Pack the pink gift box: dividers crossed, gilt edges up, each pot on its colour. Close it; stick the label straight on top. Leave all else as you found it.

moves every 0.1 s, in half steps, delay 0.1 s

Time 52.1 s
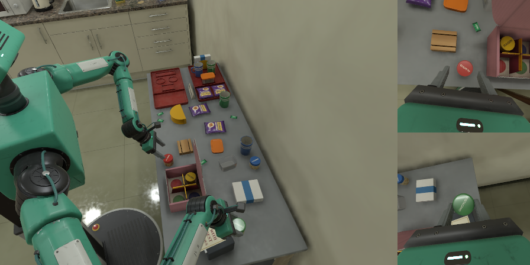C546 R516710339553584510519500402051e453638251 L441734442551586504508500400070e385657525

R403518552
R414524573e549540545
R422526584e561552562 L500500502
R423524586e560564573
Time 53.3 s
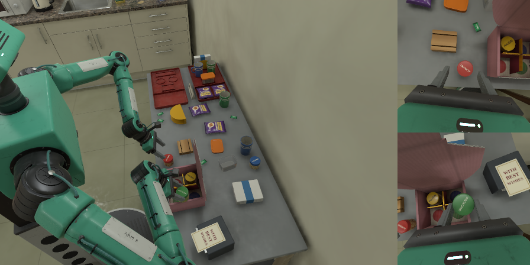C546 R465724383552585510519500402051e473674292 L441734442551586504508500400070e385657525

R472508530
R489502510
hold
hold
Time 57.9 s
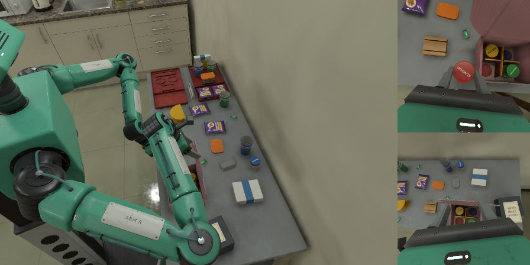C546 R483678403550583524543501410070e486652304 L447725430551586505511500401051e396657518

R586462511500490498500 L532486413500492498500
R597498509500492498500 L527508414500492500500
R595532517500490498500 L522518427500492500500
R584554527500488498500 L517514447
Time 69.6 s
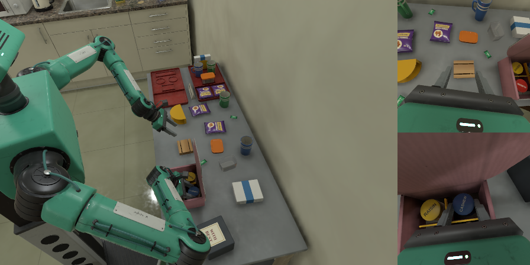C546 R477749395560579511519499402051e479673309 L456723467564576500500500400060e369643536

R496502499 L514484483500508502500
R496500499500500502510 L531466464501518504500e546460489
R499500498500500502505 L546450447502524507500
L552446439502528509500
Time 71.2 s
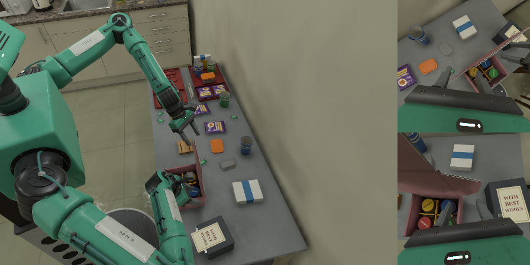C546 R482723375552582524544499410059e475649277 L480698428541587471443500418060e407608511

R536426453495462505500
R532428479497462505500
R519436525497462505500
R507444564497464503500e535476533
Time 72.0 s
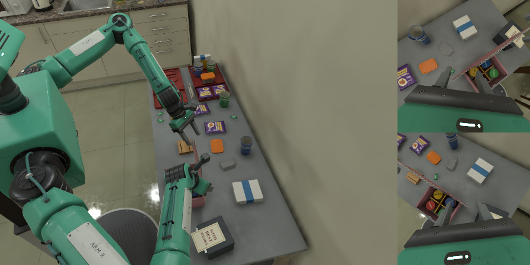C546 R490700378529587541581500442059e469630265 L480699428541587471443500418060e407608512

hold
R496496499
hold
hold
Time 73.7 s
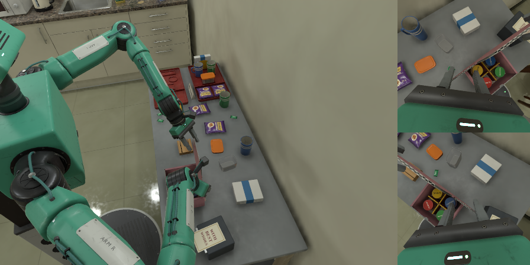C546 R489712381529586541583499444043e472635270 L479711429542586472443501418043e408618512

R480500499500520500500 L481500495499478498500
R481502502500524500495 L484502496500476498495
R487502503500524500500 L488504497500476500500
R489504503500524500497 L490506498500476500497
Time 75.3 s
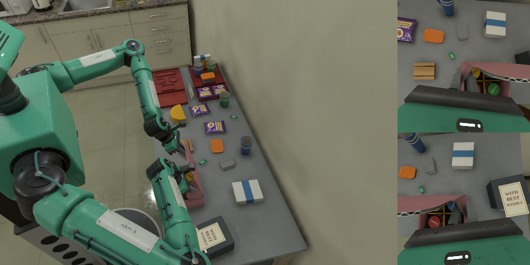C546 R479718382548586516532500405014e481649288 L470717424551586502504500400014e414635506

R486508513500524500497 L492510484500476500500
R488508514500520500497 L494508484500478500500
R492504508500512500500
hold
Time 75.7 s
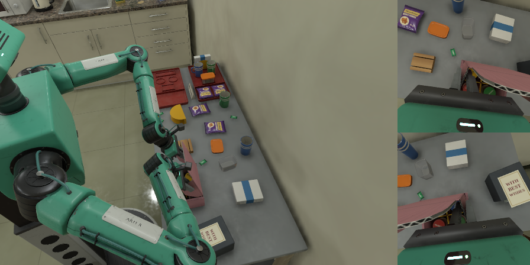C546 R477720384550586508516500401011e483654295 L469719422549586510521500402013e418639501

L496500499
L496500499500500498487
hold
R497498503
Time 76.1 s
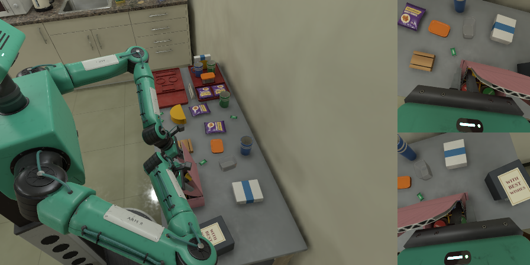C546 R477720385550586507514500401011e483654296 L469719421550586511522500402012e418640500

hold
hold
hold
R492502500502500490500 L494502501505498495500
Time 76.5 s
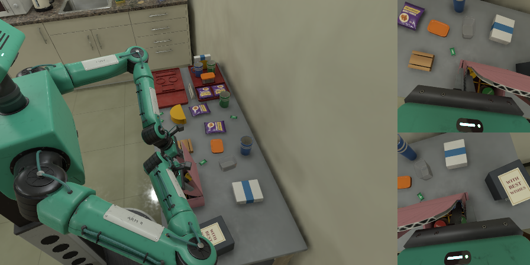C546 R477720385550586507515500401011e483654296 L469719421550586510522498402003e418640501

R486508499505500481500 L490504500507498489500
R480510499504500476500 L488508499508500485500
R482510498504500476500 L488508499508500485500
R484512498504500476500 L485510501508498485500
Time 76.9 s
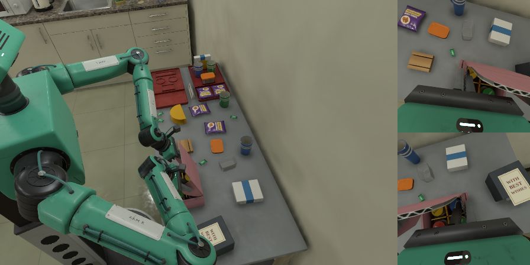C546 R475722385559580509515501401011e482658298 L468720421556582511522498402002e417642501

R484512498504500476500 L488508499508498485500
R484512500503502478500 L488510499508498485500
R484512500505502479500 L490510500508498485500
R484512500506500477500 L489510501508500485500
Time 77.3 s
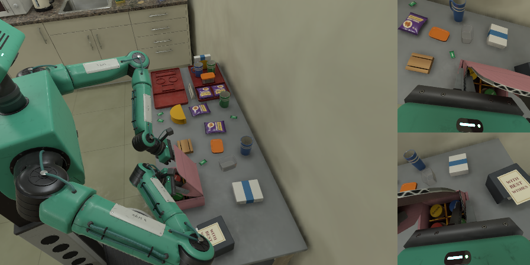C546 R472724384571570511515501401011e481664302 L465721420565575513522497402002e417645500

R486514499504500476500 L490510500508498485500
R486514499504500476500e495526528 L490510500508498485500
R488514499504500476500 L490510500508498485500
R488514499504500476500 L492512500506498483500
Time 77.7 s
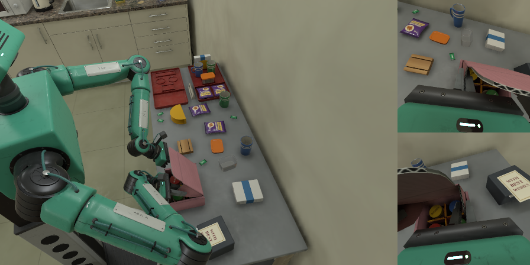C546 R470727384581557514515503401011e480670307 L463723420573567514521497402002e417650498

R488514499503500478500e483538512 L492512500506498483500
R488514499505500479500e475546500 L490510500508498485500
R488514499506500477500e470550495 L492510500505498487500
R490516500504500476500e467548494 L492512500506498485500
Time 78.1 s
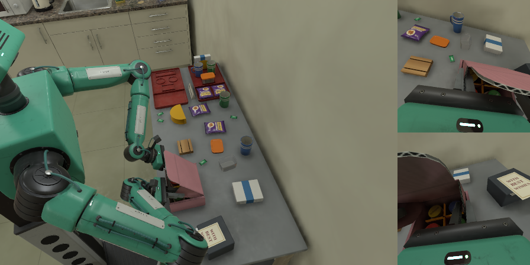C546 R467730384589542515515503401011e476678309 L462726420581557516521497402002e418654496

R492514500504500476500e467544492 L492512500506498485500
R492516500503500478500e467542492 L492510500505498487500
R492514498503500480500e469536490 L494510501503498486500
R494508499503500486500e479522493 L496506499
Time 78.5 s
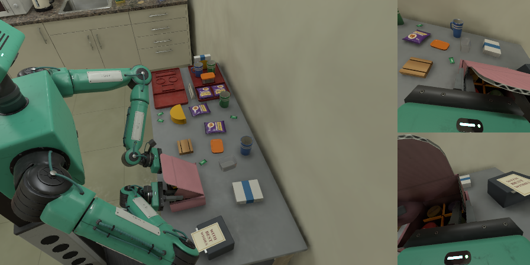C546 R466734384595526516516504401011e469688308 L460728419586547517521497402002e418659493

R496502499501500494500
L498500500502500500500
R498500501500500500489
R500498502500500500500
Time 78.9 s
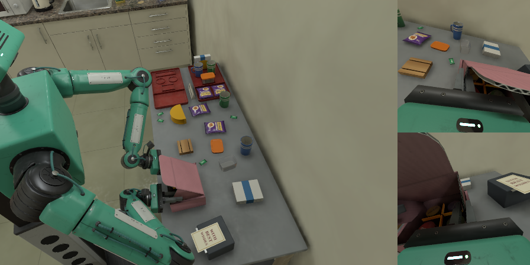C546 R466735383596521517516504401011e467691307 L460729419588544518521497402002e418661492

hold
hold
R498498500
hold
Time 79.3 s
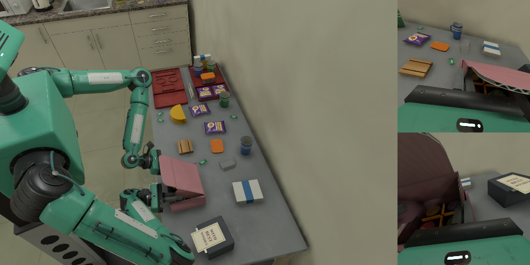C546 R466735383596521517516505401003e467691307 L460729419588544518521497402002e418661492

hold
hold
L498500501500498500514
hold
hold
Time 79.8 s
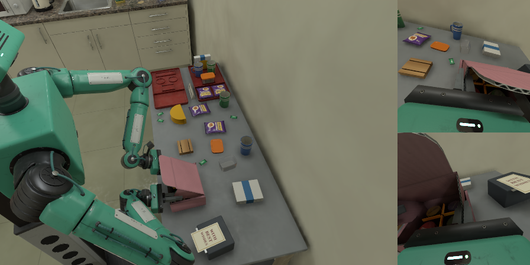C546 R466735383596521517516505401002e467690307 L460729419588544518521497402008e418661492

hold
L483498496e487518509
L457496491e474540512
L431496487e461558515
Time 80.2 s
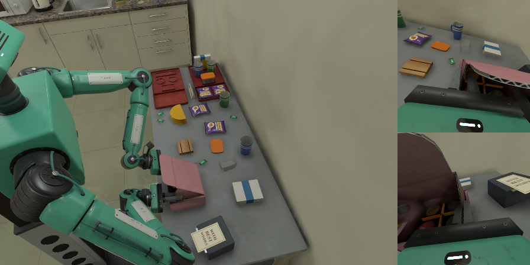C546 R466735383596521517516504401002e467690307 L459729419588544518522497402016e417662492

L414496483502502500500e444580517
L416496481e437584513
L428496484500500500500e442572508
L451492496496496501500e448552512
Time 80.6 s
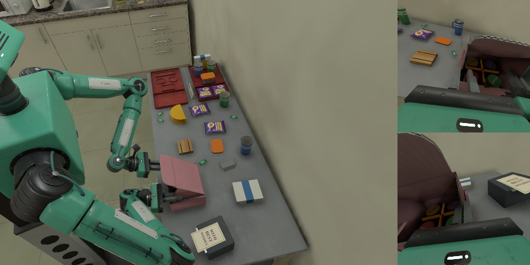C546 R466735383596521517516504401002e467691307 L444728416588544518521498402016e407677495

L480486514489488503500e444538525
L504480534482480506500e448522535
L512476544478476507500
L513472548476474506534
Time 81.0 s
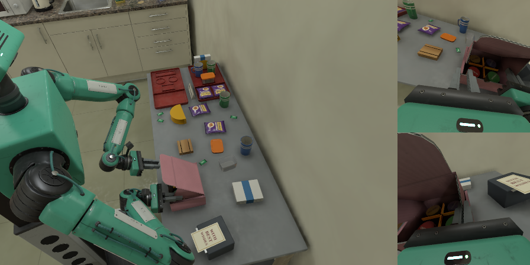C546 R466735383596521517516504401002e467690307 L439725418585548521529491405016e396686499

L513470547475472508500
L511472546475472508500
L511472546475472508500
L512472544475474508500
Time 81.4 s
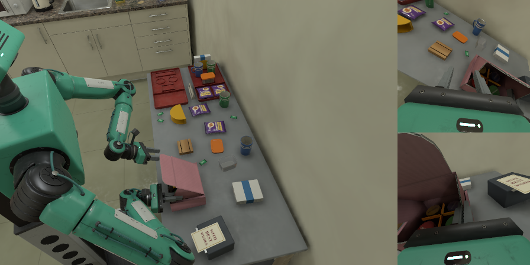C546 R466735383596521517516504401002e467690307 L442720428577558528548477415050e389685506

L513470538475474508500
L513470530475472508500
L513472522475472508500
L514470510475472508500
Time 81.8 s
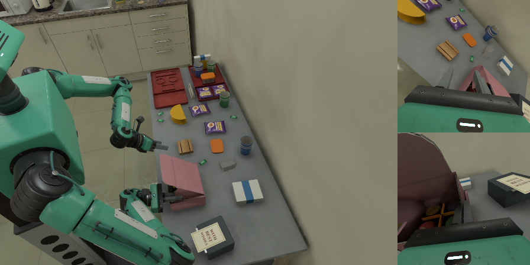C546 R466735383596521517516504401002e467690307 L445714436567568530564467431050e385684510

L517470498475472508500
L519470480475472508500
L519470464475472508500
L521470448475472508500
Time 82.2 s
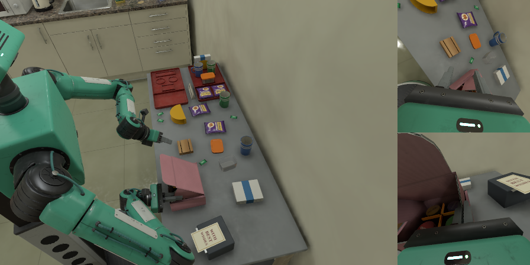C546 R466735384596521517516504401002e467691307 L449708436556578529579461452050e387686506

L523470433475472508500e560510432
L523472425476474506500e569488439
L522474427476474506500e570468449
L518480428475472508500e559472453
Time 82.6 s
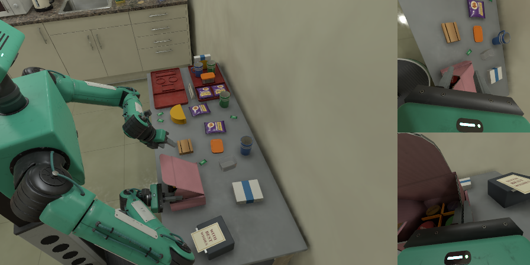C546 R466735383596521517516504401002e467691307 L454702424545586524588460476050e399688493

L515486432475472508500e547482452
L511492437475474508500e535488457
L511496439475474508500e529490464
L509496447476476506500e524488471
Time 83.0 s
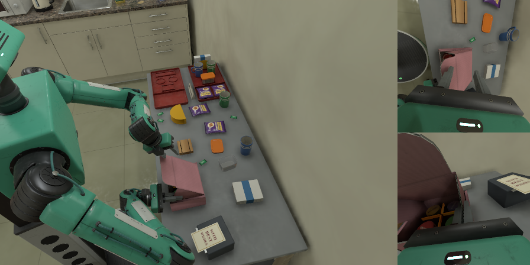C546 R466735383596521517516504401002e467690307 L457699409535592515593465501050e410684483

L507496454480478505500e521484481
L503496470487486503500e516484492
hold
hold
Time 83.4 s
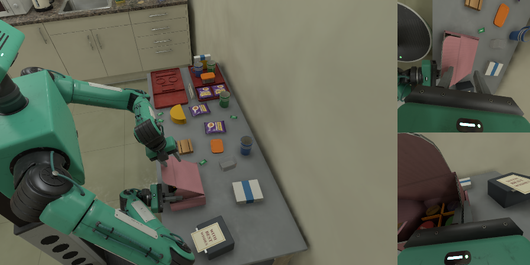C546 R466735383596521517516504401002e467690307 L459699399529596507594470519050e414681478

L498498501
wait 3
L498498500
hold
L496498499
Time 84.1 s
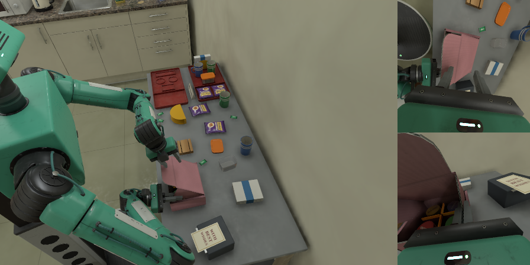C546 R466735383596521517516504401002e467691307 L459699399529596506594470519050e415680478

hold
hold
L490518498e499494512
L483538496500502500500e499486522
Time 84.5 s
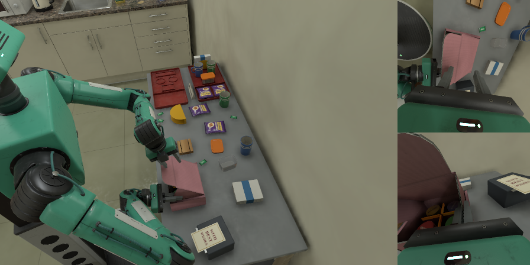C546 R466735383596521517516504401002e467691307 L459699399529596506594470519050e415680478

L478546497e498482526
L478542499e498484524
L485544501e494496517
L493546502500500498500
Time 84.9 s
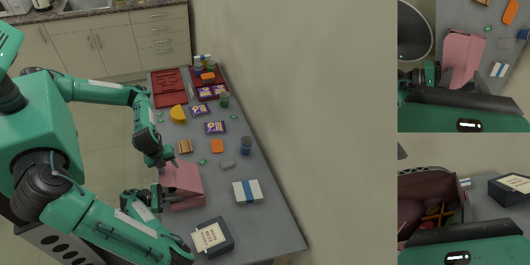C546 R466735383596520517516504401002e467690307 L455708398529596506594471519050e415677482

L501544504
L507542506
L513538507500500500500
L517534508
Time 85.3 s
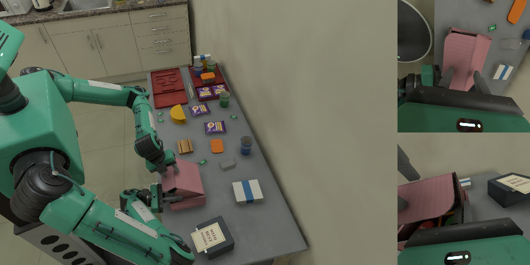C546 R466735383596520517516504401002e467690307 L456716398529595506594470519050e413679483

L520530509
L519524507
L501506502
L484488498
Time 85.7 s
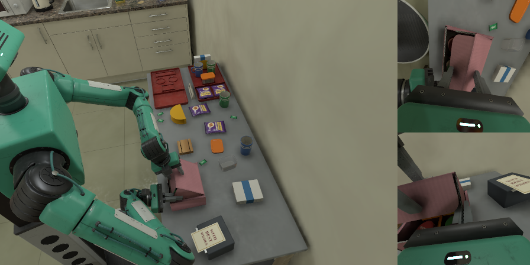C546 R466735383596521516516504401002e467690307 L460721399529596506594471519051e412681483

L474478496
L472478495
L481486495
hold
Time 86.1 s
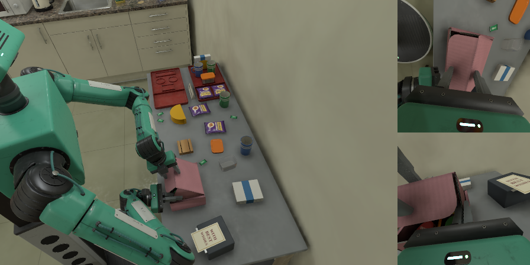C546 R466735383596521517516504401002e467690307 L456718398529595506594470519051e412681483

L496498501
hold
hold
R498498501500500500518
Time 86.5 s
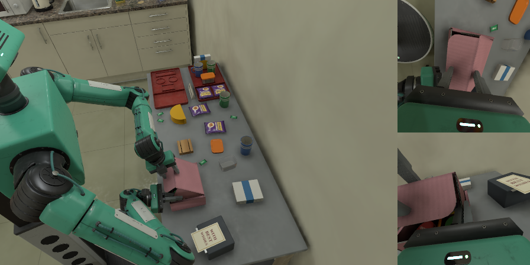C546 R466735383596521517516504401002e467690307 L456718398529595506594470519051e412681483

hold
hold
hold
R492498498
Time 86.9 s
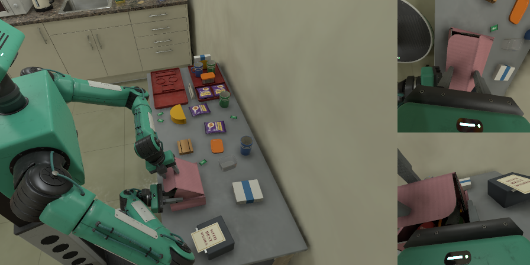C546 R466735383596521517516504401020e467690307 L456718398529595506594470519051e412681483

R467492494e475524484
R437484487e443548463
R424480481e425558453
R435480480e428546451
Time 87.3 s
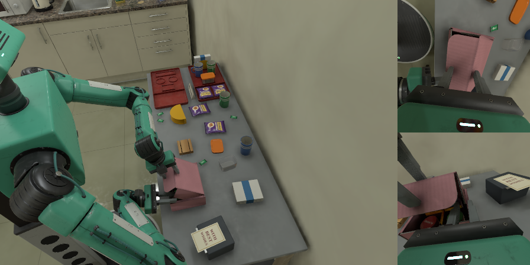C546 R458733381596521517516504401020e461695303 L456718398529596506594470519051e412681483

R479486470497498505500e449510432
R528490455493494511500e473470403
R560492439492490517500e495432386 L500500500
R571492429491490520500
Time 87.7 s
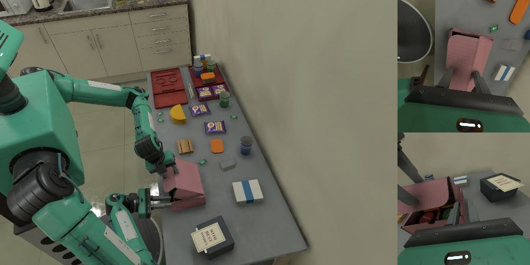C546 R456731374594527518518502402020e450698288 L455718398529595506594470519051e412681483

R574490426490490522500
R574490426488488522500
R572490425488488522500
R574488426488490522500
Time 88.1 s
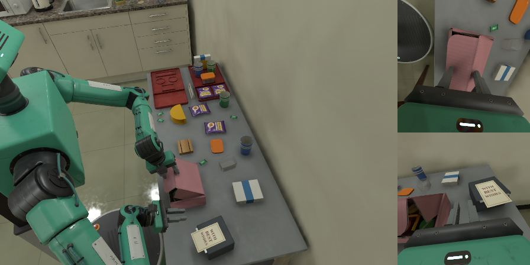C546 R472729358587543523526498404020e453676267 L456718398529596506594470519051e412681483

R578486441488490524500
R578486466487488526500
R566492516487486528500
R548498565487486530500
